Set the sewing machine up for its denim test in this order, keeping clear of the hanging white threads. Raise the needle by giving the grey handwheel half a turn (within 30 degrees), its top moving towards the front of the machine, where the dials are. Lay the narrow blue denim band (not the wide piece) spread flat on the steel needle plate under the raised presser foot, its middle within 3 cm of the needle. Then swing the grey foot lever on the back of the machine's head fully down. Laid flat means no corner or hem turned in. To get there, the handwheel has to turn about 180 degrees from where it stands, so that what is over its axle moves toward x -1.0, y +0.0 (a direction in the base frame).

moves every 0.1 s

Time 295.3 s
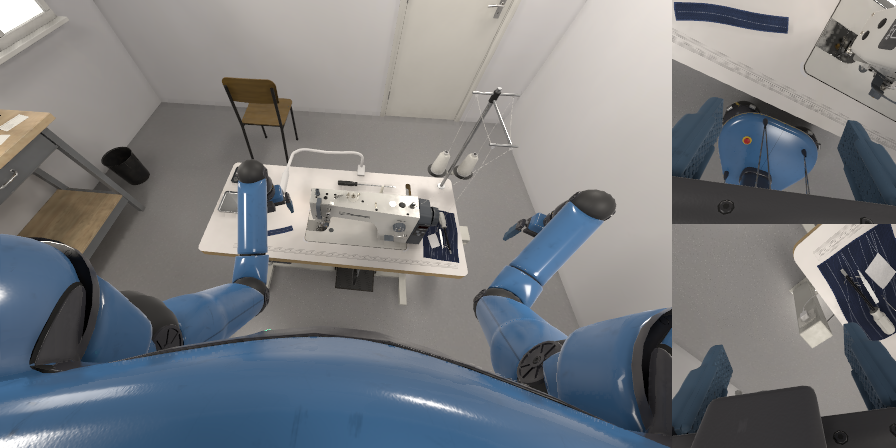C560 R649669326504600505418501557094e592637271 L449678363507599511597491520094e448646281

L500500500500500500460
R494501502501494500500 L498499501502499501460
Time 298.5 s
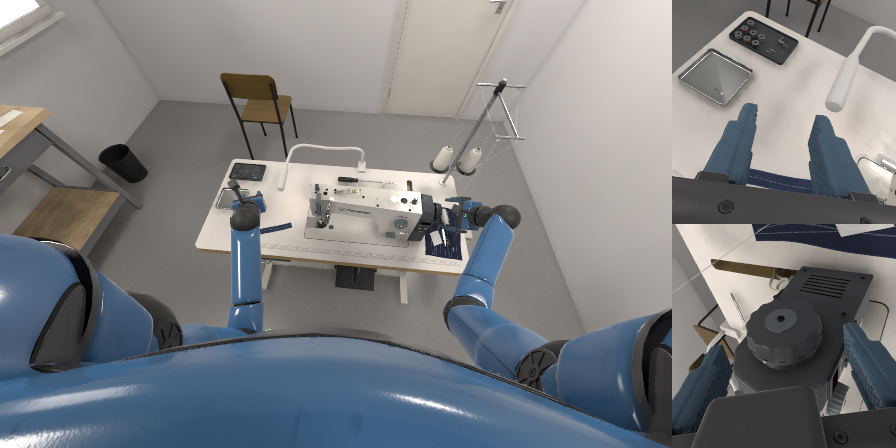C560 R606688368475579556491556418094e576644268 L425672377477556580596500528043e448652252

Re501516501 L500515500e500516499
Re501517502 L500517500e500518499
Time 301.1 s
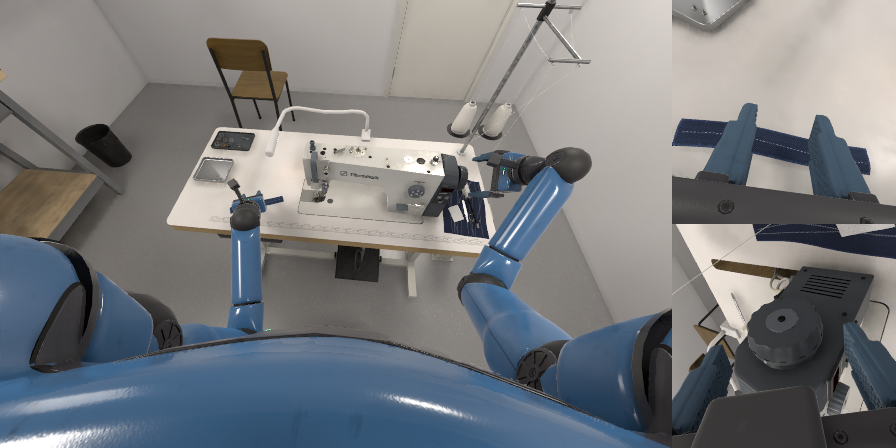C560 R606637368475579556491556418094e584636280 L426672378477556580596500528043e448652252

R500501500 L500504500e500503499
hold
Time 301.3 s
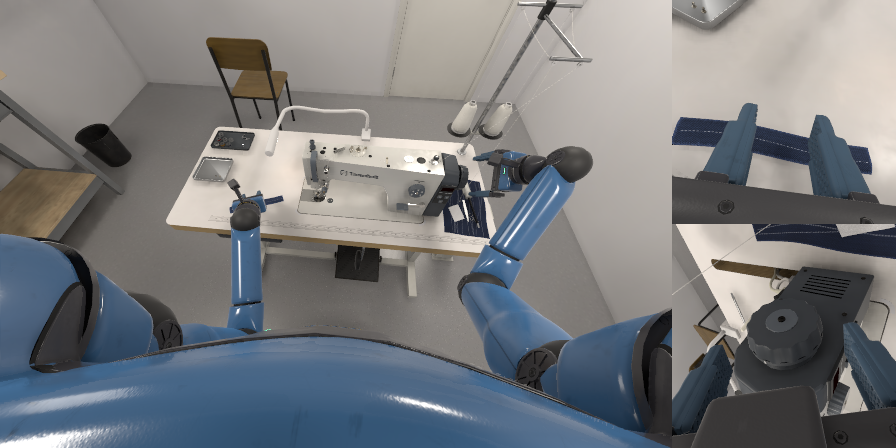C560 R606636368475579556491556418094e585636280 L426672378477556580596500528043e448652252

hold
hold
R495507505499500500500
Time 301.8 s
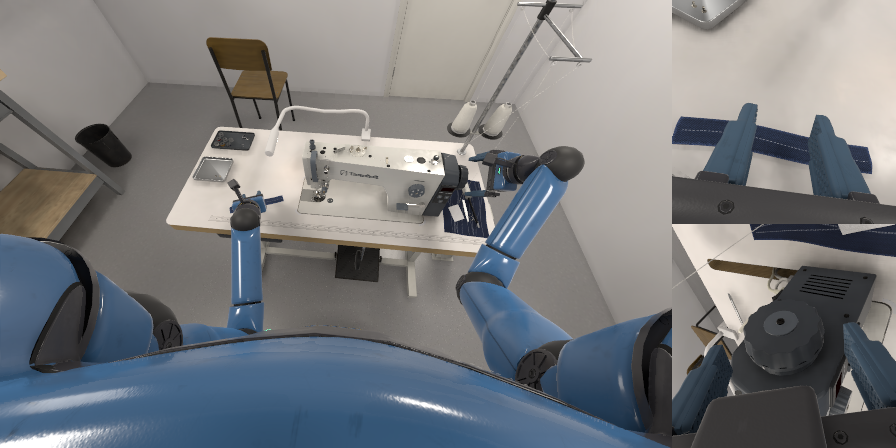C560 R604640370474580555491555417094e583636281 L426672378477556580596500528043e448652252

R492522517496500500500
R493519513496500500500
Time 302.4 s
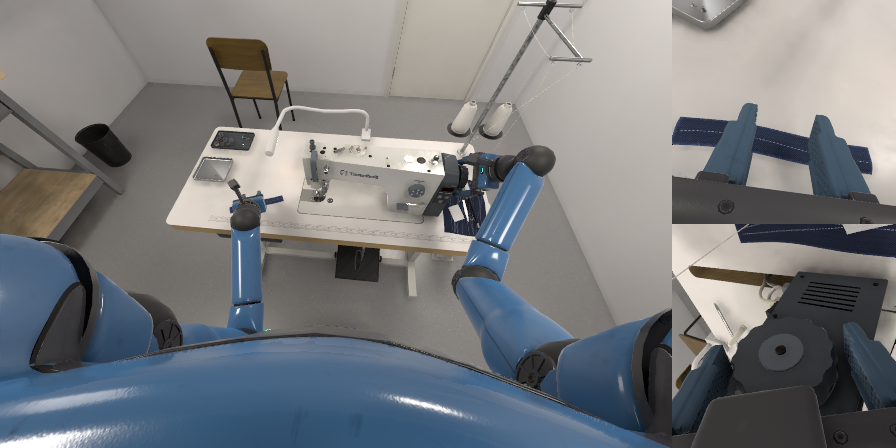C560 R601648377474582550491550414094e582635284 L426672378477556580596500528043e448652252

R500500500500500500476
hold
hold
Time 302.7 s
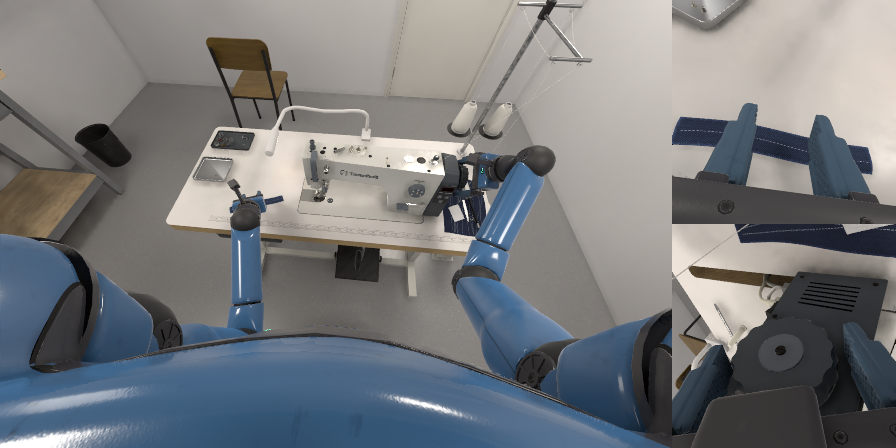C560 R601649377474582550491550414094e582635284 L426672378477556580596500528043e448652252

hold
hold
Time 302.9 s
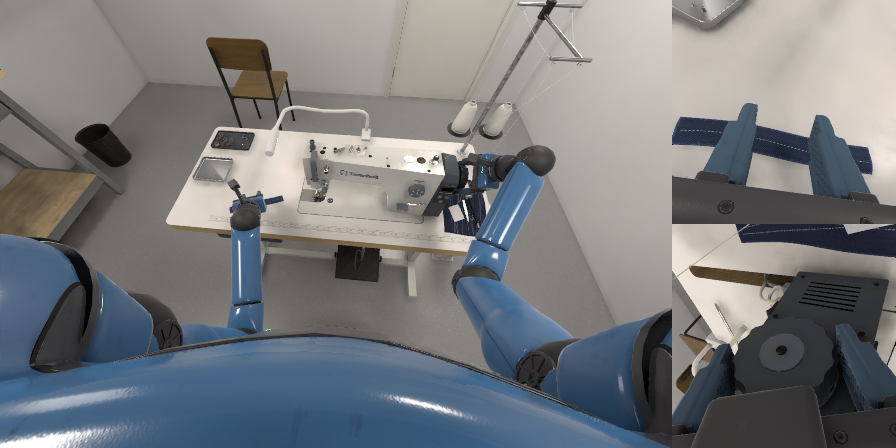C560 R601648377474582550491550414081e582635284 L426672378477556580596500528043e448652252

hold
hold
hold
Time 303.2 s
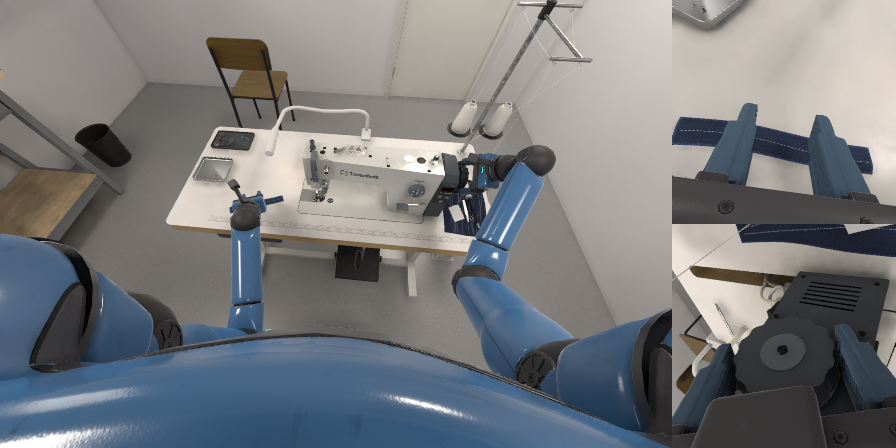C560 R601648377474582550491550414081e582635284 L426672377477556579596500528043e448652252

R500500499507500499500
R500500500515500499500
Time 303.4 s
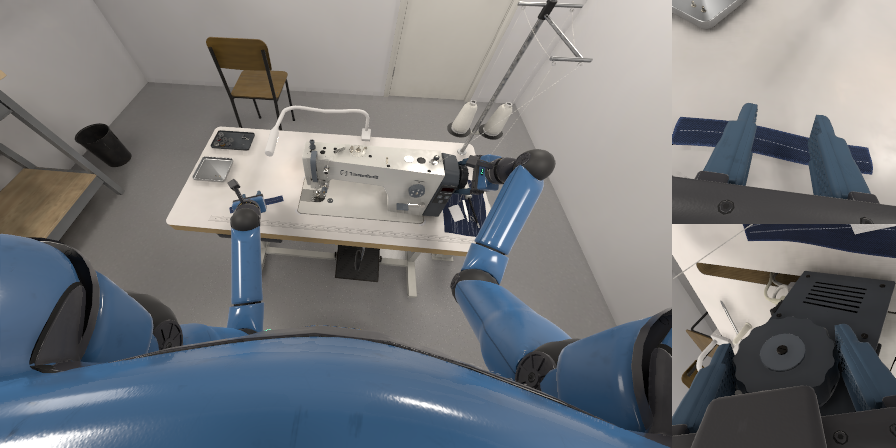C560 R601648377475578557491556418081e581636282 L426672377477556579596500528043e448652252

R500499501523500498500
R500499501529500497500
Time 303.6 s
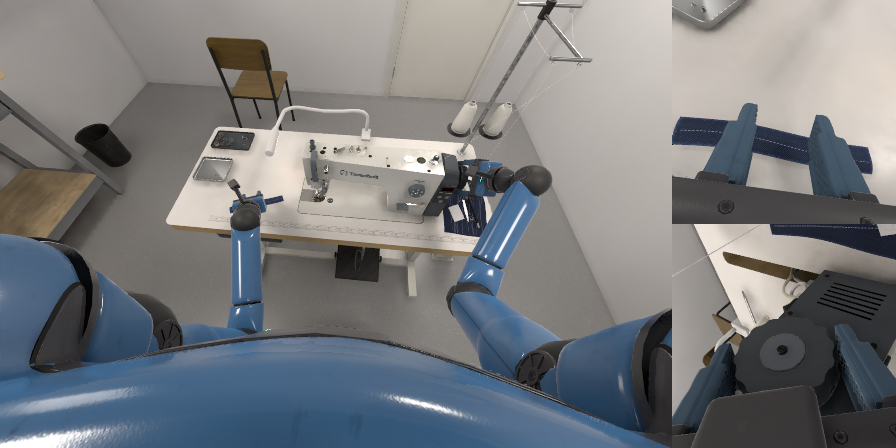C560 R601648377475570567492567426081e579640276 L426672378477556580596500528043e448652252

R500498501533500497500
R499498500534500497500
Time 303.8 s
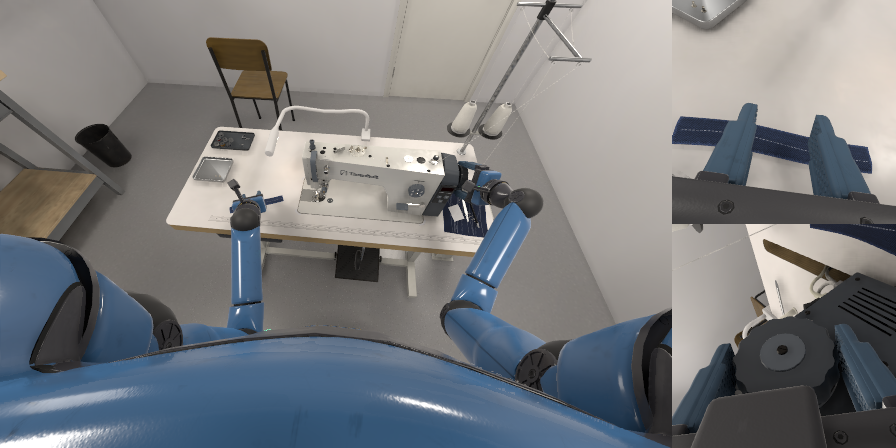C560 R601647378477546586495587452081e574645267 L426672378477556580596500528043e448652253

R499497500534500496500
R499497499533500497500
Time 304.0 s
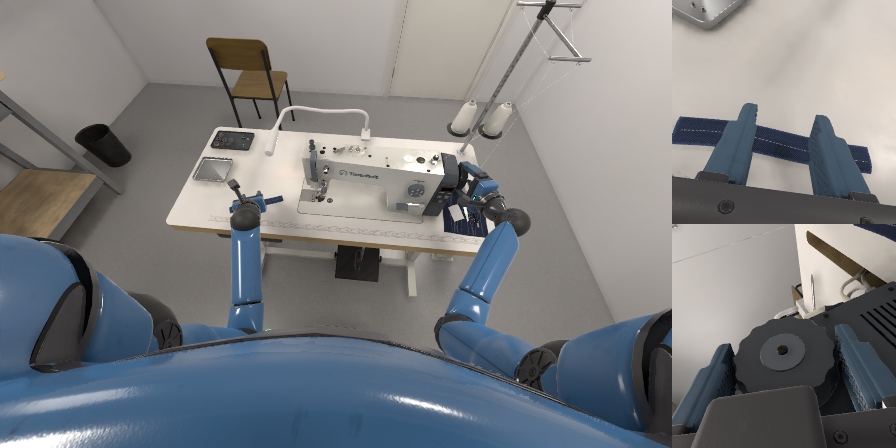C560 R601646379478523595498597476081e570648259 L425672378477556580596500528043e448652252

R499497499530500497500
R499498498528501498500
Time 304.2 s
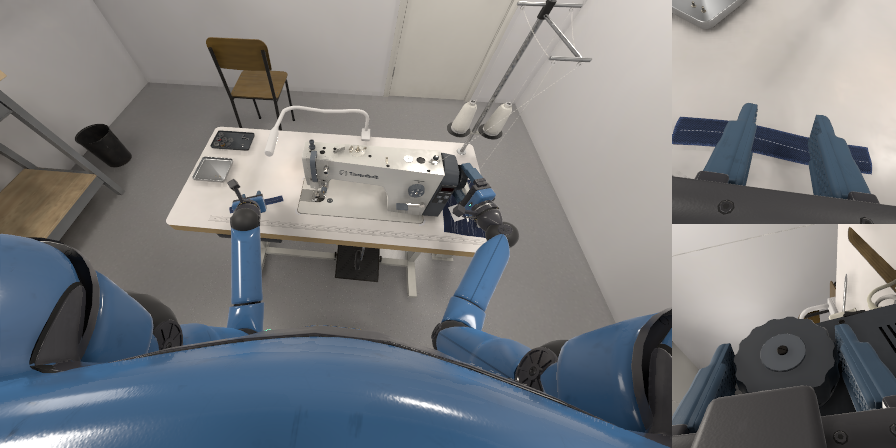C560 R601646378478501598500600499081e568649256 L425672377477556579596500528043e448652252

R499498498526501498500
R498499498525500498500
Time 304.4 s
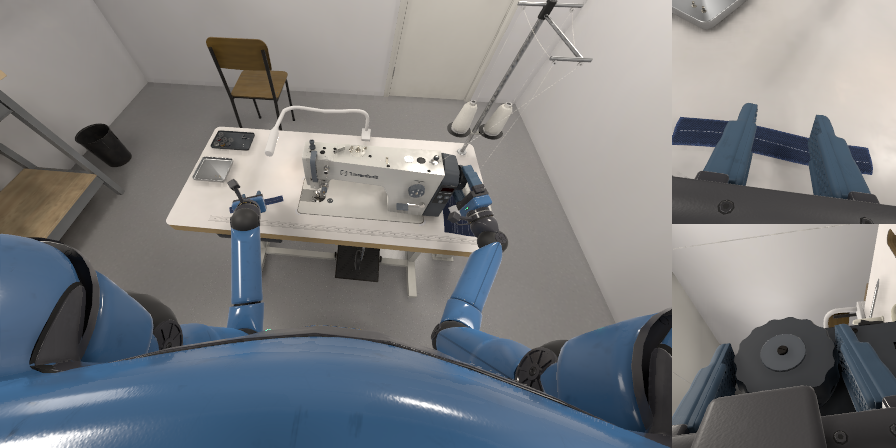C560 R601645378479482596502598519081e568649255 L425672377477556579596500528043e448652252

R498499498525500498500
R498499498521500499500
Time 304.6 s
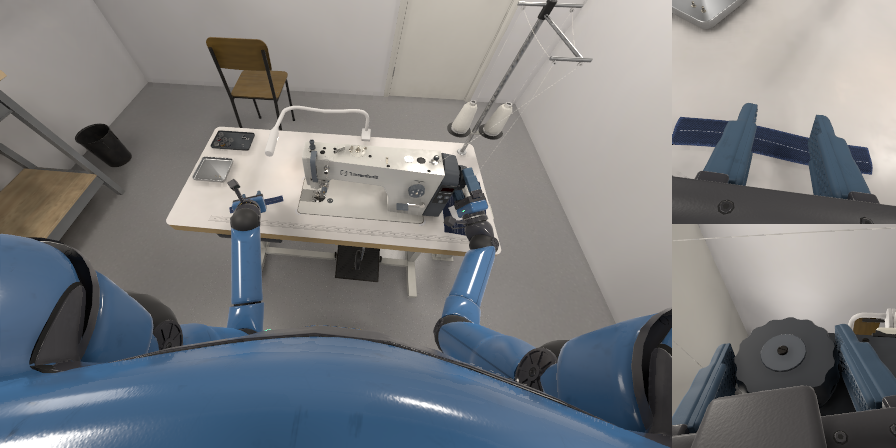C560 R601645378479464591504593537081e570648258 L425672377477556579596500528043e448652252

R498500498515500499513
R498501498508499500500 L499499499
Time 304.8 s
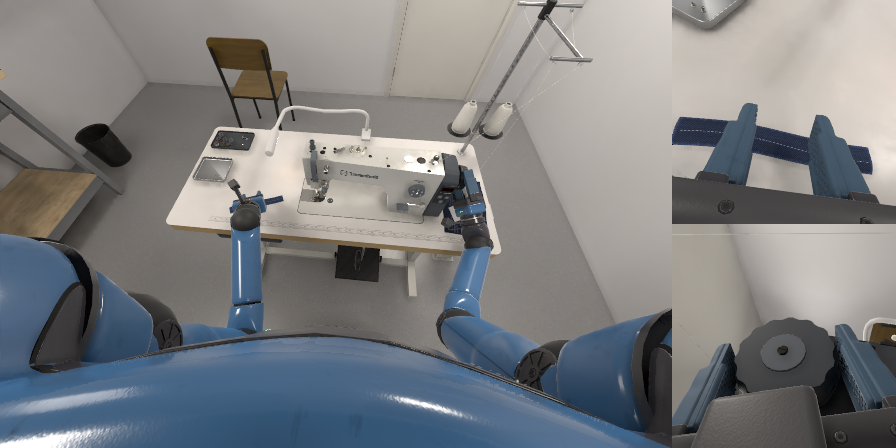C560 R602644378479456587505588546081e572647262 L426672377477556579596500528043e448652252

hold
hold
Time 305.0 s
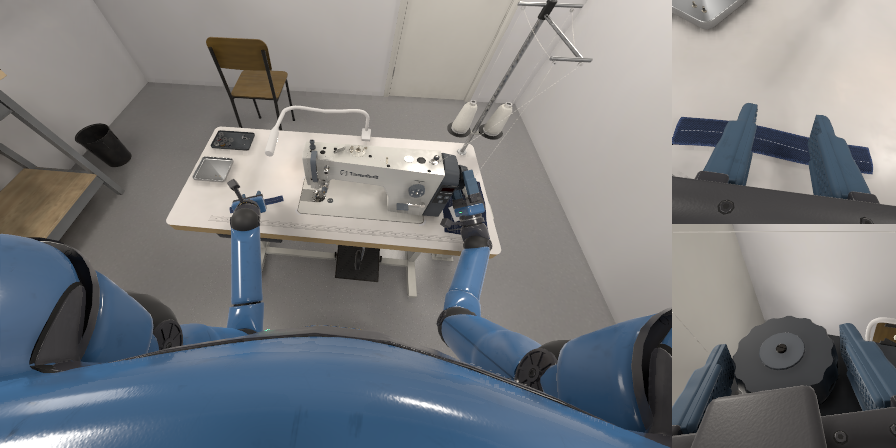C560 R601645378478455587505588547094e573647263 L425672377477556580596500528043e448652252

R499500499
R500499500500500500500 L500500500
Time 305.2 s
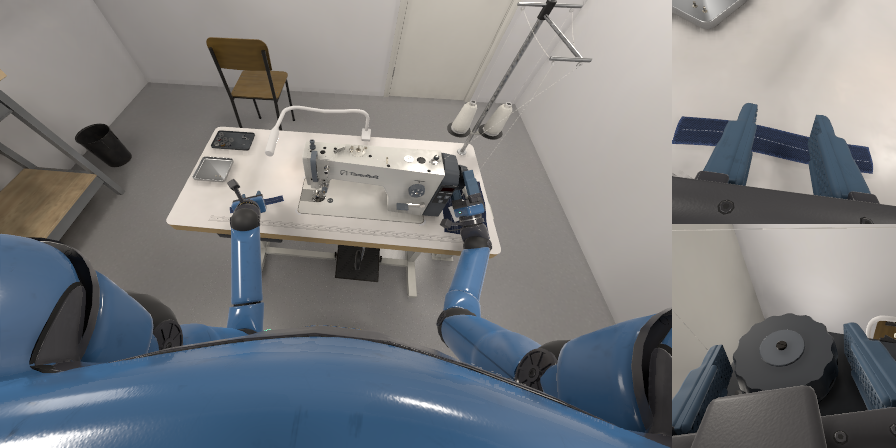C560 R601645378478455587505588547094e572647263 L425672377477556580596500528043e448652252

R500500501499500500500
R500501501491500501500
